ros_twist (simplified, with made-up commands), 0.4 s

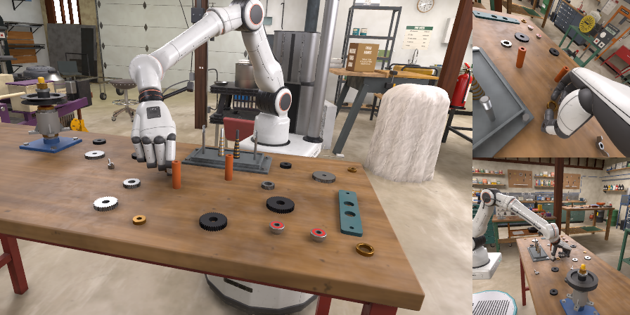R 656 -62 -3, -9 10 -99, 77 64 0, 15, tips 24 40 155, 24 91 156, 9 62 105, -14 57 94, -30 55 85. Base. Camera 1264 430 334, -84 -41 -35, -46 89 5

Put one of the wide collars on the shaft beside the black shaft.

twist: {linear: {x: 0.000, y: 0.000, z: 0.000}, angular: {x: 0.00, y: 0.00, z: 0.00}}
gripper: {position: 0.010}
thumb: {thumb_x: 0.000, thumb_y: 0.010, thumb_z: -0.003}
index: {index_x: 0.002, index_y: -0.008, index_z: -0.002}
middle: {middle_x: 0.000, middle_y: 0.000, middle_z: 0.000}
ring: {ring_x: 0.000, ring_y: 0.000, ring_z: 0.000}
little: {little_x: 0.000, little_y: 0.000, little_z: -0.003}
cmd_vel: {linear: {x: 0.000, y: 0.000}, angular: {z: 0.000}}
